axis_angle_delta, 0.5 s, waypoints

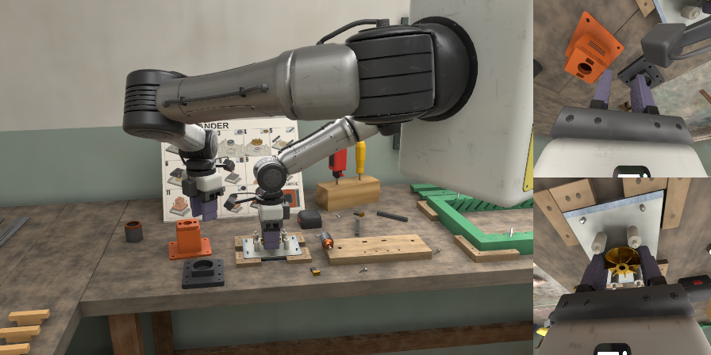R 534 74 35, 1 1 -100, 88 -48 0, 51. L 606 217 119, 0 0 -100, -99 -17 0, 32. Base. Camera -354 673 564, 79 -53 -32, -56 -83 -2

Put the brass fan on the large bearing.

right position: 0.0 0.0 -0.3; rotation: -0.74 -0.67 -0.03 0.1; gripper: 4.2
left position: 0.0 0.0 0.0
base: 0.0 0.0 0.0
